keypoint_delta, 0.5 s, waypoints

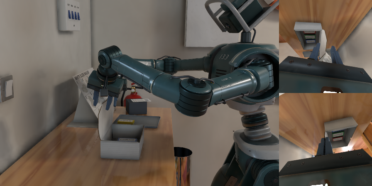R -118 325 1394, -5 88 -47, 100 2 -8, 2. L -131 247 1055, -20 84 51, -95 -29 12, 36. Base. Camera 480, 0 19 98, 100 -1 0

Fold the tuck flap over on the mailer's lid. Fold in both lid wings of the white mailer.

R500500501504499499495499500 L464544540583529481518498491 B500501500
